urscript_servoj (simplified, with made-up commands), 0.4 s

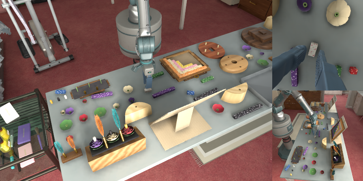R joints 13 44 95 -1 40 -100, 606 -151 59, 1 1 -100, -100 4 -1, 27. Torso joints 161. Base. Camera 1384 -395 860, -67 15 -73, 27 96 -5
servoj([0.2227, 0.7735, 1.6638, -0.0213, 0.6902, -1.7368])
rq_move(180)
set_torso([0.161])
set_base([0.000, 0.000, 0.0000])

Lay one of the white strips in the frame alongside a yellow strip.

servoj([0.2224, 0.7896, 1.6657, -0.0286, 0.6686, -1.7312])
set_base([0.000, 0.000, -0.0001])
